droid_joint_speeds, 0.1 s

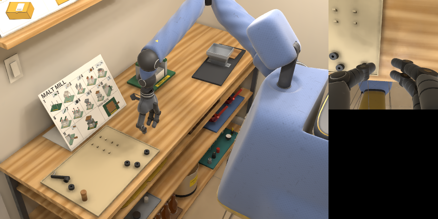R joints 111 29 -117 122 -67 6 -89, 623 -90 109, 1 0 -100, -1 -100 0, 33, tips 0 -29 177, 15 27 178, -15 27 178. Torso joints 665. Base. Camera -147 1031 1297, 41 -67 -63, -85 -53 1

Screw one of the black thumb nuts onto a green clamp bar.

[-0.18, -0.35, 0.07, 0.03, 0.00, -0.17, 0.34, 0.78, 0.000, 0.000, 0.000, 0.000, 0.000, 0.000, 0.000, 0.000, 0.000, 0.000, 0.000, 0.000, 0.00]
